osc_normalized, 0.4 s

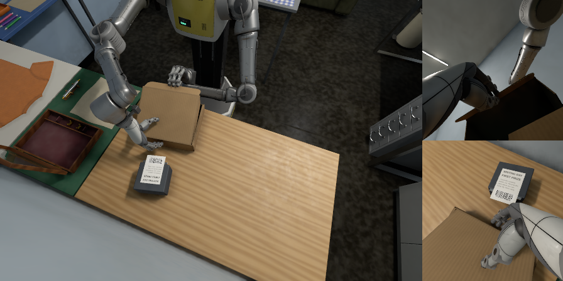R 714 70 93, -66 28 -69, 75 28 -60, 87, tips 10 -1 134, 25 103 135, 6 103 135, -11 103 131. L 494 41 135, 98 13 12, 12 1 -99, 0, tips 17 -42 134, 25 -57 135, 7 -59 135, -11 -57 131. Base. Camera 996 400 812, -40 -13 -90, -34 94 1

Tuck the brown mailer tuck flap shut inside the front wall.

[-0.024, -0.003, -0.036, 0.004, -0.014, 0.002, -0.68, 0.000, 0.000, 0.000, 0.000, 0.000, 0.000, 0.000, 0.000, 0.000, 0.000, 0.000, 0.000, 0.000, 0.000, 0.000, 0.000, 0.000, 0.000, 1.00, 0.000, 0.000, 0.000, 0.000, 0.000, 0.000, 0.000, 0.000, 0.000, 0.000, 0.000, 0.000, 0.000, 0.000, 0.000]
